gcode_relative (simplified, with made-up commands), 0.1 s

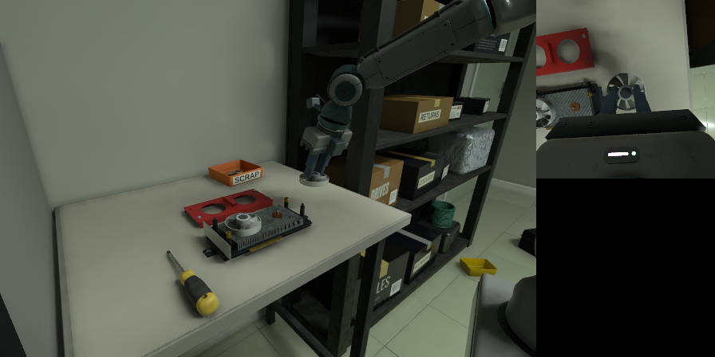R 551 -40 102, 34 -12 -93, -33 -94 0, 27. Base. Camera 228 559 332, 58 -74 -35, -78 -62 0

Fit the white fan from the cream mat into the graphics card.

G91 G1 X0.4 Y10.7 Z0.1 A0.0 B0.0 C1.5 S22.2
